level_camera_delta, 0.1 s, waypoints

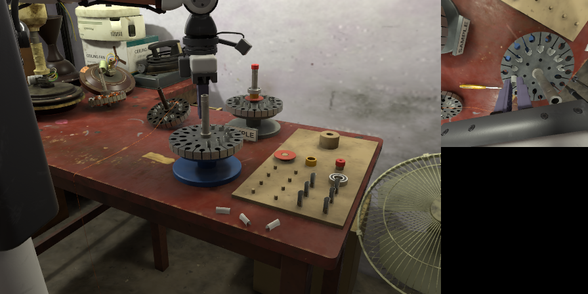R -40 239 719, 1 100 0, 15 0 -99, 10. Base. Camera 354, 0 41 91, 100 1 0

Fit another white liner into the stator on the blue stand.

R500505500501499501498 B500499500
